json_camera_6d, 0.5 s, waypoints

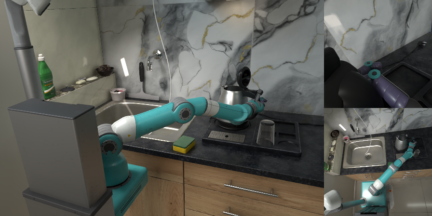R 489 -36 1237, 76 -28 59, 64 48 -60, 0, tips 0 0 109, 10 -29 44, -10 -28 44. Camera 594, -5 -93 -36
{"arm": {"position": [0.489, -0.036, 1.237], "rotation": [0.113, -0.831, -0.545, 0.645, 0.479, -0.596], "gripper": 0.000, "thumb": [0.000, 0.000, 0.109], "index": [0.010, -0.029, 0.044], "middle": [-0.010, -0.028, 0.044]}}

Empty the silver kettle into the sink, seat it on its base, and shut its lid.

{"arm": {"position": [0.488, -0.027, 1.240], "rotation": [0.054, -0.877, -0.478, 0.652, 0.394, -0.648], "gripper": 0.000, "thumb": [0.000, -0.002, 0.109], "index": [0.010, -0.003, 0.022], "middle": [-0.010, 0.018, 0.021]}}
